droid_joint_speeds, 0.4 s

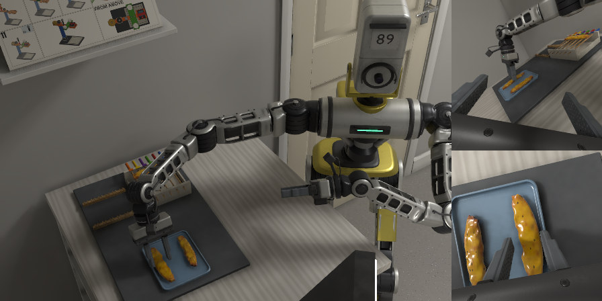R joints 85 73 -84 50 -73 79 -60, 474 -589 42, 31 21 -93, 57 -82 0, 40. L joints 53 4 -69 112 -138 35 -25, 316 -245 166, 10 -99 -12, -77 -1 -64, 110. Torso joints 308. Base. Camera 1477 -255 1258, -77 -10 -63, -10 99 -4

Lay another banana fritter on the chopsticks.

[-0.06, 0.10, -0.01, 0.22, 0.01, -0.08, 0.10, 0.64, 0.00, 0.00, 0.00, 0.00, 0.00, 0.00, 0.00, 0.00, 0.000, 0.000, 0.000, 0.000]
